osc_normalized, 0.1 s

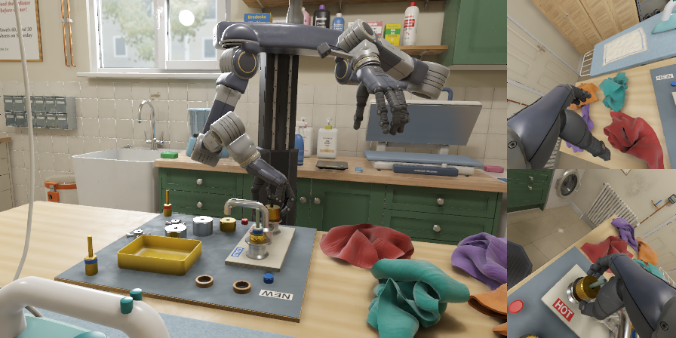R 398 -196 84, 0 1 -100, 29 96 1, 49, tips 14 14 124, 24 79 125, 7 79 125, -10 41 62, -21 40 57. L 545 -17 310, 0 0 -100, -100 0 0, 96, tips 15 12 123, 21 -106 124, 4 -106 125, -13 -107 122, -28 -104 102. Base. Camera 1223 -491 352, -94 28 -18, 28 96 3

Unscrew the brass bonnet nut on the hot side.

[-0.002, 0.002, 0.003, 0.008, 0.000, -0.240, -0.03, 0.000, 0.000, 0.000, 0.000, 0.000, 0.000, 0.000, 0.000, 0.000, 0.002, -0.006, 0.010, -0.003, 0.000, 0.007, 0.000, 0.002, 0.000, 0.000, 0.000, 0.000, -1.00, 0.000, 0.000, 0.000, 0.000, 0.000, 0.000, 0.000, 0.000, 0.000, 0.000, 0.000, 0.000, 0.000, 0.000, 0.000, 0.000, 0.000, 0.000]
